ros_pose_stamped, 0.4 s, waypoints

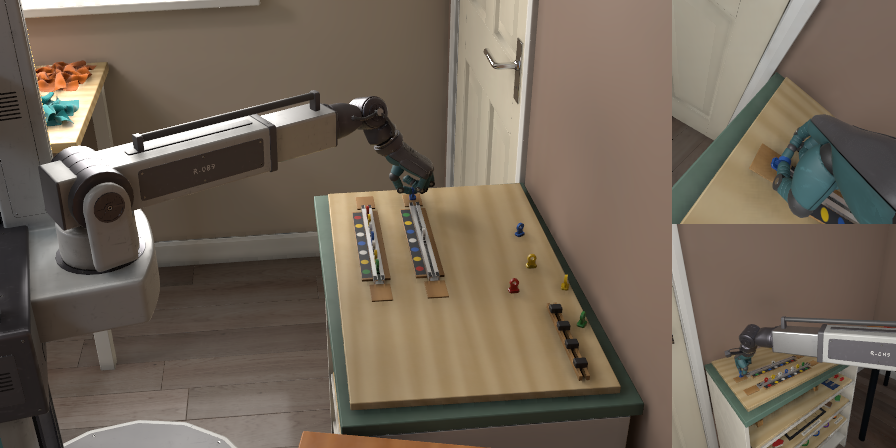R 724 172 814, -7 3 -100, 95 -31 -7, 0, tips 17 40 104, 20 54 103, 7 32 69, -8 29 63, -17 31 55. Base. Camera 72 -1527 1793, 23 84 -50, 96 -29 -3
pose: {position: {x: 0.7243, y: 0.1724, z: 0.8139}, orientation: {x: -0.809, y: -0.587, z: 0.019, w: 0.030}}
gripper: {position: 0.0000}
thumb: {thumb_x: 0.0174, thumb_y: 0.0404, thumb_z: 0.1039}
index: {index_x: 0.0199, index_y: 0.0536, index_z: 0.1034}
middle: {middle_x: 0.0068, middle_y: 0.0322, middle_z: 0.0691}
ring: {ring_x: -0.0078, ring_y: 0.0287, ring_z: 0.0630}
little: {little_x: -0.0169, little_y: 0.0311, little_z: 0.0550}
base: {forward: 0.0000, left: 0.0000, turn_left: 0.000}

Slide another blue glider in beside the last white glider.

pose: {position: {x: 0.7210, y: 0.1574, z: 0.8072}, orientation: {x: -0.813, y: -0.581, z: 0.019, w: 0.029}}
thumb: {thumb_x: 0.0193, thumb_y: 0.0547, thumb_z: 0.0940}
index: {index_x: 0.0227, index_y: 0.0388, index_z: 0.0914}
middle: {middle_x: 0.0068, middle_y: 0.0322, middle_z: 0.0701}
ring: {ring_x: -0.0085, ring_y: 0.0283, ring_z: 0.0615}
little: {little_x: -0.0169, little_y: 0.0311, little_z: 0.0570}
base: {forward: 0.0001, left: 0.0000, turn_left: 0.000}
